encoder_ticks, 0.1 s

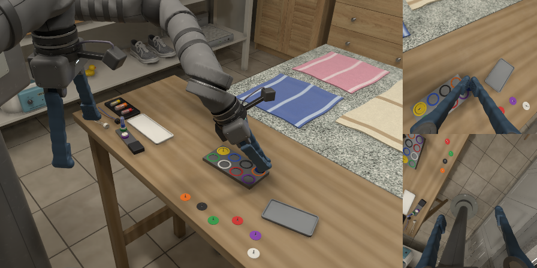R joints 106 37 -83 120 -112 121 -146, 399 -115 1108, 0 0 -100, 16 -99 0, 124. L joints 88 22 -101 81 -147 85 -123, 711 121 918, 51 13 -85, 25 -97 0, 1. Camera 736 -574 1487, -20 79 -58, 97 25 0
3250,2473,1101,3409,769,3424,385,124,3049,2299,901,2968,380,3015,653,1

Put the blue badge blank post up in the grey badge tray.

3249,2474,1102,3409,769,3423,386,124,3032,2175,916,2774,414,2976,601,0
